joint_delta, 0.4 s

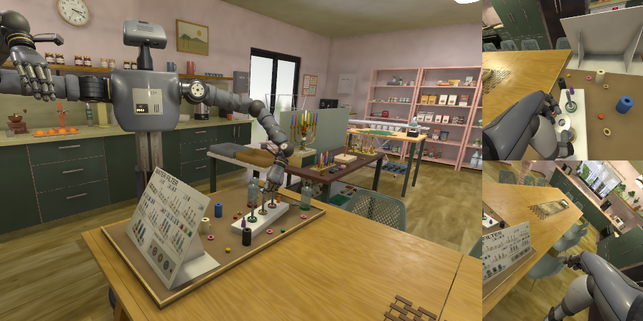R joints 103 76 -68 117 100 -83 14, 446 -297 1325, 0 -1 -100, 87 50 0, 96, tips 15 -12 123, 21 106 124, 4 106 125, -13 107 122, -28 104 102. L joints 14 78 -45 78 131 -50 -55, 393 462 914, -27 -29 -92, -85 51 9, 19, tips 16 -23 106, 17 -70 107, 6 -44 68, -10 -42 60, -21 -40 54. Torso joints 839. Base. Camera 1365 -48 1361, -89 36 -27, 37 93 3

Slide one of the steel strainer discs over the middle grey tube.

L504470495472477499497497t500498499i500503499m500500500r500500500l500500499
